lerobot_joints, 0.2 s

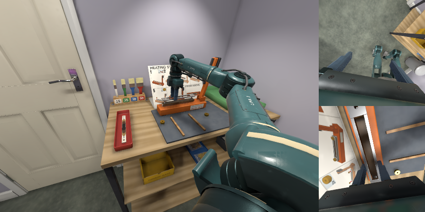R joints 113 66 -103 66 -85 101 -67, 479 -528 111, 0 0 -100, -91 40 0, 33. L joints -6 125 36 119 -46 94 -136, 309 279 220, 0 0 -100, 0 -100 0, 110. Torso joints 251. Base. Head -42 29. Camera 97 -61 385, 65 -58 -49, -67 -74 0
{"right_j1.pos": 113.4, "right_j2.pos": 65.9, "right_j3.pos": -103.3, "right_j4.pos": 65.7, "right_j5.pos": -84.6, "right_j6.pos": 101.1, "right_j7.pos": -67.0, "right_grip.pos": 30, "left_j1.pos": -5.7, "left_j2.pos": 125.2, "left_j3.pos": 36.2, "left_j4.pos": 118.9, "left_j5.pos": -45.8, "left_j6.pos": 94.2, "left_j7.pos": -136.0, "left_grip.pos": 100, "t1.pos": 251.0, "forward.pos": 0.0, "left.pos": 0.0, "turn_left.pos": 0.0, "pan.pos": -42.2, "tilt.pos": 29.4}

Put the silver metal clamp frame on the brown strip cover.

{"right_j1.pos": 113.1, "right_j2.pos": 66.1, "right_j3.pos": -103.3, "right_j4.pos": 65.9, "right_j5.pos": -84.6, "right_j6.pos": 100.7, "right_j7.pos": -66.9, "right_grip.pos": 0, "left_j1.pos": -5.7, "left_j2.pos": 125.1, "left_j3.pos": 36.2, "left_j4.pos": 118.9, "left_j5.pos": -45.8, "left_j6.pos": 94.2, "left_j7.pos": -136.0, "left_grip.pos": 100, "t1.pos": 251.0, "forward.pos": 0.1, "left.pos": -0.2, "turn_left.pos": 0.0, "pan.pos": -42.1, "tilt.pos": 29.4}
